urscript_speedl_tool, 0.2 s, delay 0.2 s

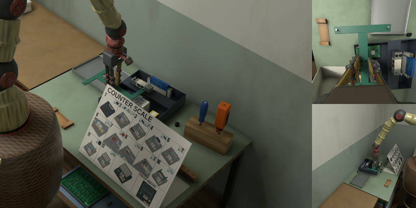R -83 1228 1505, -1 100 0, 65 0 76, 28. Base. Camera 1367, 5 66 75, 100 -8 0

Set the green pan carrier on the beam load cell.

speedl(in_tool([-0.121, 0.220, -0.013, 0.00, -0.01, -0.08]), a=5)
rq_move(218)
set_base([0.000, 0.000, 0.00])
